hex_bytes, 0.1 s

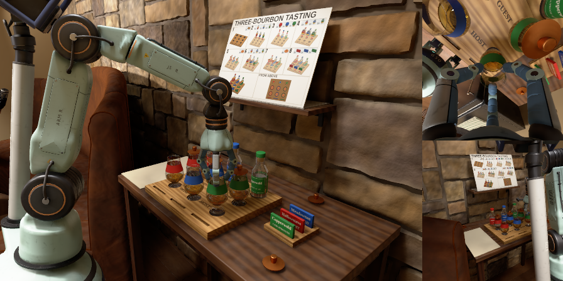R 13 348 774, 0 100 -1, 84 0 -55, 42, tips 0 -27 146, 25 15 146, -26 15 146. Base. Camera 486, 0 29 96, 100 1 0

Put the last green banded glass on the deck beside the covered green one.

8067FE8207FB7F7800CFB800800800800800800800800800800800800
